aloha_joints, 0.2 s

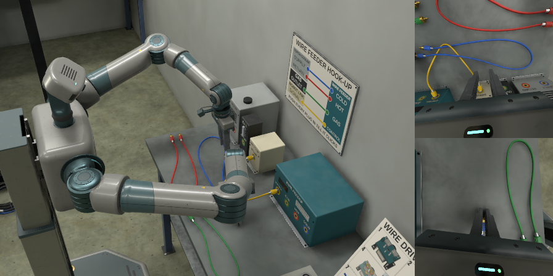R joints 93 33 -110 101 84 -91 -12, 586 -255 15, -6 -34 -94, -98 18 0, 8. L joints 107 17 -110 91 -79 73 -110, 656 44 139, 10 0 -99, 0 100 0, 32. Torso joints 666. Base. Camera 51 -1278 1364, 29 72 -63, 93 -37 0
[1.869, 0.304, -1.921, 1.581, -1.384, 1.280, -1.920, 0.25, 1.622, 0.584, -1.921, 1.768, 1.471, -1.586, -0.202, 0.06, 0.666, 0.000, 0.000, 0.000]

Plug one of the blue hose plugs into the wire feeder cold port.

[1.870, 0.304, -1.921, 1.581, -1.384, 1.280, -1.920, 0.25, 1.623, 0.594, -1.925, 1.766, 1.464, -1.588, -0.212, 0.25, 0.666, 0.000, 0.000, 0.000]
